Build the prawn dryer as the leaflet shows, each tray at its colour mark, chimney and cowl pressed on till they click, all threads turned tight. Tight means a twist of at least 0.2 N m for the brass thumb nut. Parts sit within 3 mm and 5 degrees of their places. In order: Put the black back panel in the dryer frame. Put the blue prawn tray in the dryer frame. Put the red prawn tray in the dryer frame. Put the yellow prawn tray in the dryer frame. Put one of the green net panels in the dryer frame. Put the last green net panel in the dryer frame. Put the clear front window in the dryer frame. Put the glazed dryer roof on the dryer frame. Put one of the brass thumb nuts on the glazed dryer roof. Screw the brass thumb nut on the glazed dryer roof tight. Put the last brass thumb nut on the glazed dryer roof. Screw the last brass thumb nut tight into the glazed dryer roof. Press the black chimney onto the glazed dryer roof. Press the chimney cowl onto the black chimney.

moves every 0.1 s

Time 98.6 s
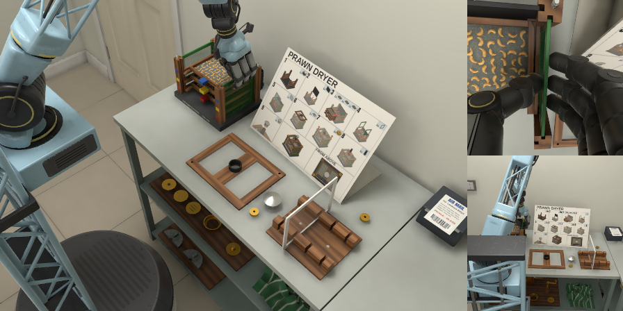C548 R503725541519598505568491427002t500486676i530512678m500511678r470511678e449570472

Rt500497500i500503500m500503500r500503500
Rt500495500i500505500m500506500r500507500
Rt500494500r500506500
Rt500497500r500504500
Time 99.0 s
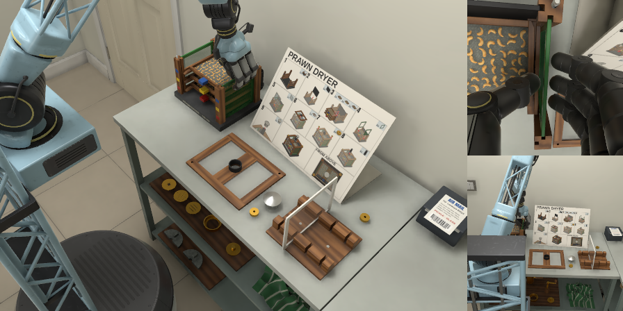C548 R503725541519598505568491427011t500482676i530516678m500516678r470516678e449570472

Rm500501500
hold
hold
R500483500
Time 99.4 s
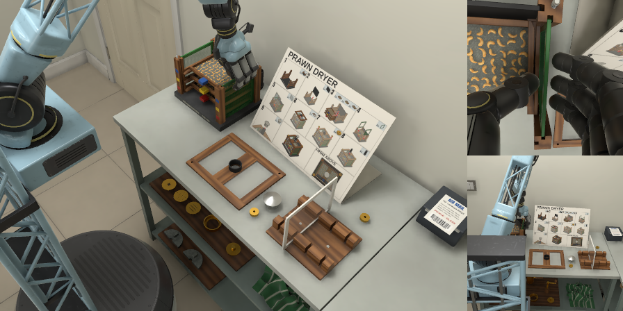C548 R503725541519598505568491427013t500480676i530517678m500517678r470517678e449570472

R501467498t500501500r500499500
R506461484501500499500
R512469468502501499500e484483466
R519479452503500498500e488486460
